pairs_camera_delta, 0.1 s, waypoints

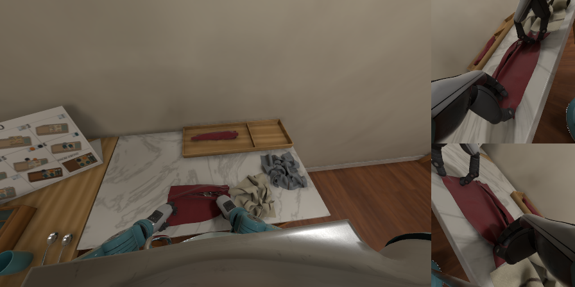R 31 277 595, -2 58 82, -45 -73 51, 9, tips 16 39 121, 21 60 123, 4 65 124. L -182 301 573, 1 58 82, -37 76 -53, 29, tips 15 -26 124, 21 -70 125, 4 -70 125. Base. Camera 1493, 0 -61 -79

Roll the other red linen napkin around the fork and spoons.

R: position x=-1 y=-1 z=+1 rotation rx=-0.2 ry=+0.7 rz=-0.5 grip=+7 thumb thumb_x=-1 thumb_y=-6 thumb_z=+2 index index_x=+0 index_y=+3 index_z=+1 middle middle_x=+0 middle_y=+1 middle_z=+0 | L: position x=-1 y=+2 z=+1 rotation rx=-0.7 ry=+0.0 rz=-0.1 grip=-2 thumb thumb_x=+0 thumb_y=-1 thumb_z=+0 index index_x=+0 index_y=+3 index_z=+0 middle middle_x=+0 middle_y=+1 middle_z=+0 | base forward=+0 left=+0 turn_left=+0.0
